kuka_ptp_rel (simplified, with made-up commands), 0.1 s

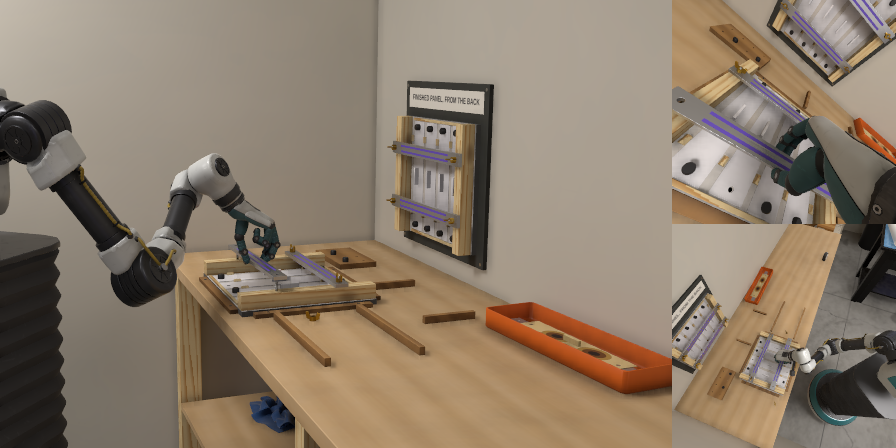R joints 15 28 112 0 -102 50, 452 -425 82, 0 0 -100, 63 -77 -1, 24, tips 15 27 124, 24 65 126, 7 66 125, -10 42 56, -22 41 51. Torso joints 356. Base. Camera -1306 -1205 509, 93 31 -18, 32 -95 1

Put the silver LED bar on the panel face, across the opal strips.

PTP_REL {A1 -0.42, A2 -0.14, A3 -0.38, A4 -0.17, A5 0.75, A6 0.15}
GRIP(8.7)
